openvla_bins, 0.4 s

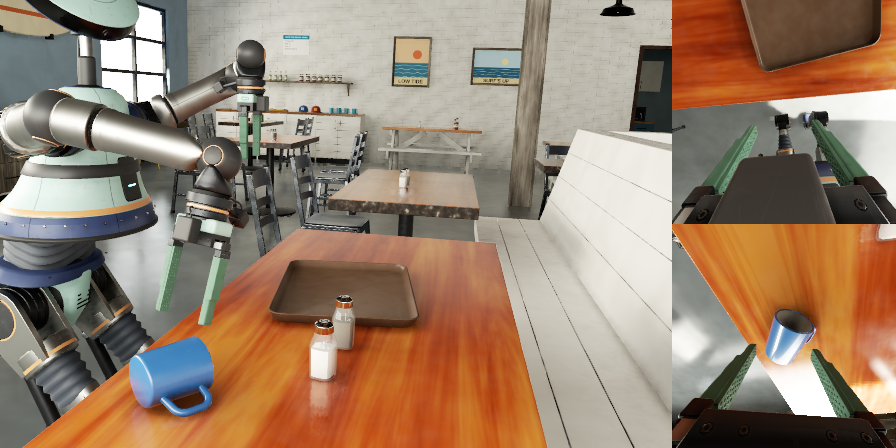R -223 126 909, -21 97 -6, 82 15 -55, 80. L -207 -173 1494, -3 98 20, -19 19 -96, 80. Camera 439, 3 -98 -20

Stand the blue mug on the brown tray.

124 156 124 126 168 137 255 128 128 128 128 128 128 255
